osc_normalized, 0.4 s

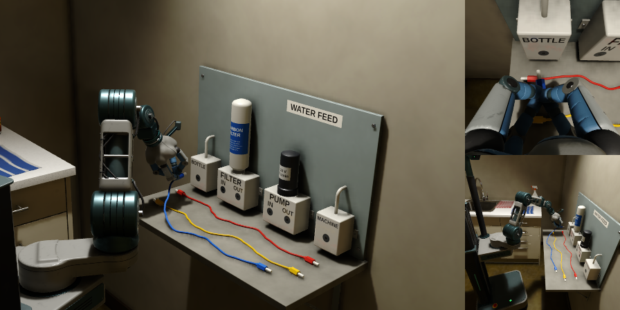R 661 12 947, 52 -18 -84, -78 -48 -39, 3, tips 0 -11 151, 3 0 147, 0 11 152, -11 0 153. Base. Camera -915 -981 1698, 84 42 -34, 46 -89 4

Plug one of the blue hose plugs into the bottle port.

[0.107, -0.034, -0.113, -0.001, 0.003, -0.012, 1.00, 0.000, 0.000, 0.000, 0.000, 0.000, 0.000, 0.000, 0.000, 0.000, 0.000, 0.000, 0.000, 0.000, 0.000, 0.000]
